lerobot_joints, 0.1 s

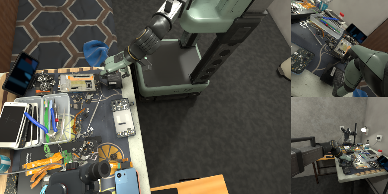R joints -50 85 46 77 -33 -62 60, 499 417 26, 3 0 -100, 100 0 3, 38, tips 15 11 114, 15 83 115, 6 44 74, -10 41 66. Torso joints 516. Camera 540 828 725, -20 -40 -90, -97 17 14
{"j1.pos": -50.2, "j2.pos": 84.9, "j3.pos": 45.8, "j4.pos": 77.0, "j5.pos": -32.6, "j6.pos": -62.0, "j7.pos": 60.0, "grip.pos": 39, "thumb_x.pos": 14.5, "thumb_y.pos": 10.8, "thumb_z.pos": 113.7, "index_x.pos": 14.8, "index_y.pos": 82.9, "index_z.pos": 114.6, "middle_x.pos": 6.4, "middle_y.pos": 43.9, "middle_z.pos": 73.8, "ring_x.pos": -10.2, "ring_y.pos": 40.5, "ring_z.pos": 65.9, "t1.pos": 515.8}

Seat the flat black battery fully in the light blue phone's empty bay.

{"j1.pos": -50.1, "j2.pos": 83.0, "j3.pos": 47.5, "j4.pos": 78.6, "j5.pos": -33.1, "j6.pos": -60.6, "j7.pos": 60.9, "grip.pos": 39, "thumb_x.pos": 14.2, "thumb_y.pos": 11.1, "thumb_z.pos": 113.0, "index_x.pos": 14.8, "index_y.pos": 82.9, "index_z.pos": 114.2, "middle_x.pos": 6.4, "middle_y.pos": 43.5, "middle_z.pos": 73.6, "ring_x.pos": -10.2, "ring_y.pos": 40.5, "ring_z.pos": 65.5, "t1.pos": 515.8}
